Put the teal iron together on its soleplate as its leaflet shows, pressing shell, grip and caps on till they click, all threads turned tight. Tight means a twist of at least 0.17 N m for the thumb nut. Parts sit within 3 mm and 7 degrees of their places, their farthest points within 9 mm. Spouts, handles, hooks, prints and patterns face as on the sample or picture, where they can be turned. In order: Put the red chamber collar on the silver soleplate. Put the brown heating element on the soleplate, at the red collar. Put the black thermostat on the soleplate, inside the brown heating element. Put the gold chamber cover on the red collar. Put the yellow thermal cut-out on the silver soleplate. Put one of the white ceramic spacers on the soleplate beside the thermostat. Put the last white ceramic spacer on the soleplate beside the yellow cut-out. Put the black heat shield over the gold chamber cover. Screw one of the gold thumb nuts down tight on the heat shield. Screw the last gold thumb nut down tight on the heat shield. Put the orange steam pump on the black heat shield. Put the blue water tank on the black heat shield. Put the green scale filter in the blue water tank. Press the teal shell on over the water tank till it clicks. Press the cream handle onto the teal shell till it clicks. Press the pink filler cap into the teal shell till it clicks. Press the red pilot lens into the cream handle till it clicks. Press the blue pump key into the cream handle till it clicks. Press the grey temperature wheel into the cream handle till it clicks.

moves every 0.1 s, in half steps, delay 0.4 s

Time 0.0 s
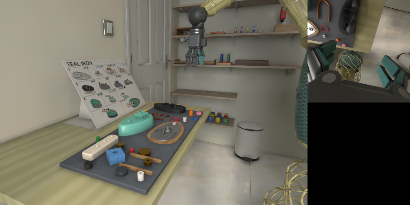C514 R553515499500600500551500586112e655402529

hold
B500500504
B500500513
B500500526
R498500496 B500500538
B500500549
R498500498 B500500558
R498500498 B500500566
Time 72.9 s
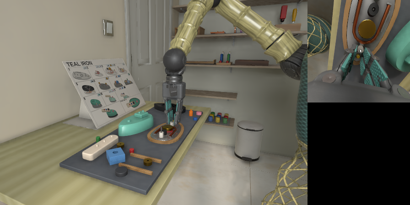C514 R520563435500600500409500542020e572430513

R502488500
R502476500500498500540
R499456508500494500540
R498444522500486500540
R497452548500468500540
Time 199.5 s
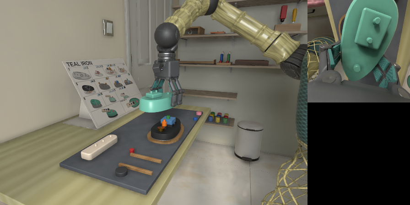C514 R512542427500600500433500574088e569438521

R502520498
hold
hold
R500500500
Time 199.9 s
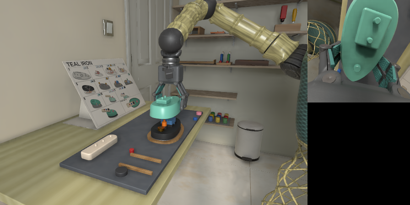C514 R516547427501600501410500544088e567443524

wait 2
R500500500
R498506500
R498526500
R500544500e486522499
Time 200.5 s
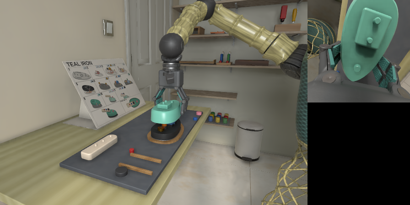C514 R516550427500600500410500543088e566444523

R500540500
R500524500
R500514498
R500512498
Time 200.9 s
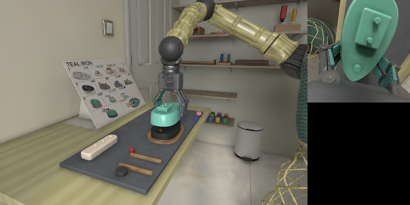C514 R516554427500600501410500543088e565444523

R500514500
R500518500
R500520500
hold
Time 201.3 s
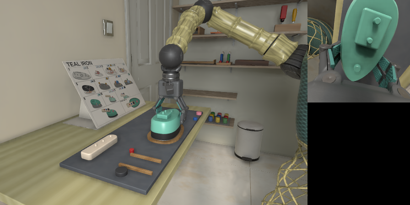C514 R516559427500600500410500543088e563447522

R500518500502502498500
hold
hold
R498512500
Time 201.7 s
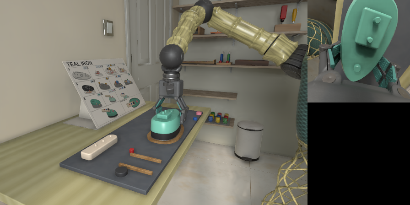C514 R516560427499600499410500543088e564448523

R498506498
R498504498
R498502498
hold
R498502498502500500510
R498502498500500500507
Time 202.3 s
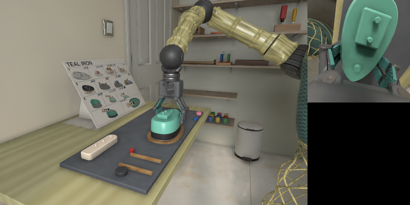C514 R516560427500600499410500543088e564448523

hold
hold
hold
hold
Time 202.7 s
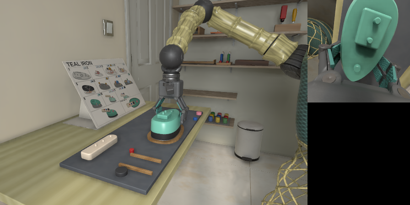C514 R516560427500600500410500543094e564447522

R500488500
R500474500e507494507
R502450500e513486509
R498432498e519476508
R489416491e518472500
